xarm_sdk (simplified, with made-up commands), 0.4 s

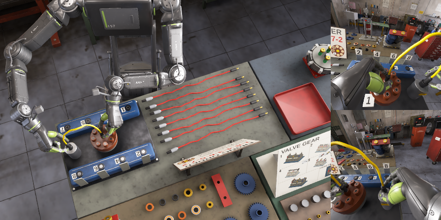R 633 -234 148, -3 68 -73, 100 9 4, 10, tips 16 29 124, 15 66 126, 7 43 69, -10 41 62, -22 40 55. L 579 -84 145, 42 -58 -70, -82 -57 -2, 7, tips 19 -33 123, 15 -64 125, 7 -45 63, -10 -43 56, -22 -41 51. Base. Camera 1043 180 1458, -40 1 -92, 2 100 0
right.set_servo_cartesian([633.2, -234.3, 148.4, 177.0, -43.1, 97.1])
right.set_gripper_position(90)
right.move_thumb(15.5, 29.0, 123.7)
right.move_index(15.3, 65.8, 125.6)
right.move_middle(6.6, 42.5, 69.3)
right.move_ring(-9.9, 41.1, 61.9)
right.move_little(-21.9, 39.8, 55.5)
left.set_servo_cartesian([579.4, -84.1, 144.8, -178.3, -45.8, -56.3])
left.set_gripper_position(59)
left.move_thumb(19.1, -32.8, 123.2)
left.move_index(15.5, -64.4, 125.4)
left.move_middle(6.7, -44.7, 63.1)
left.move_ring(-10.0, -42.6, 56.3)
left.move_little(-21.8, -41.4, 51.0)
base.move(0.0, 0.0, 0.0)

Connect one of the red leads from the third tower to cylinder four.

right.set_servo_cartesian([633.9, -253.3, 187.1, 177.0, -43.0, 97.1])
right.set_gripper_position(94)
right.move_thumb(15.5, 28.9, 124.7)
right.move_index(15.2, 64.5, 125.1)
right.move_middle(6.6, 44.0, 74.6)
right.move_ring(-9.9, 41.1, 63.9)
right.move_little(-20.8, 39.3, 57.9)
left.set_servo_cartesian([567.4, -49.4, 166.6, -178.3, -45.8, -56.4])
left.set_gripper_position(78)
left.move_thumb(16.1, -29.8, 124.2)
left.move_index(14.5, -64.2, 125.5)
left.move_middle(6.7, -43.7, 69.1)
left.move_ring(-9.9, -40.8, 60.8)
left.move_little(-20.8, -39.4, 56.0)
base.move(-0.2, 0.1, 0.0)
